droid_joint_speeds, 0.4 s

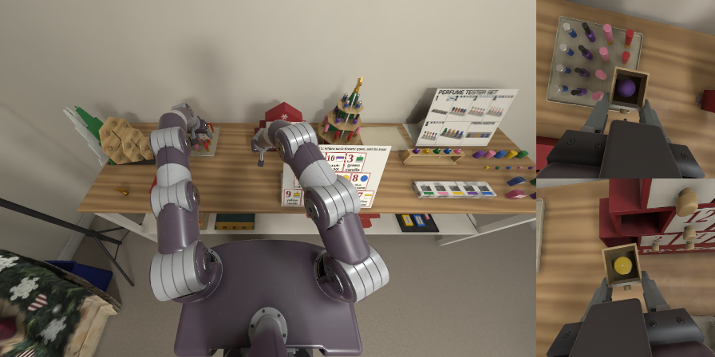R joints -24 56 13 68 -33 15 46, 638 37 96, 52 8 -85, 14 -99 -1, 52. L joints 15 77 -12 50 10 42 -22, 709 335 129, 41 -1 -91, -1 -100 1, 52. Torso joints 723. Base. Head 0 57. Camera 14 2 785, 54 0 -84, 0 -100 0

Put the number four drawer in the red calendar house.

[0.02, 0.04, -0.03, -0.02, 0.06, 0.01, -0.08, 0.56, 0.00, -0.01, 0.00, 0.01, 0.00, 0.00, 0.00, 0.55, 0.000, 0.000, 0.000, 0.000, 0.00, 0.00]
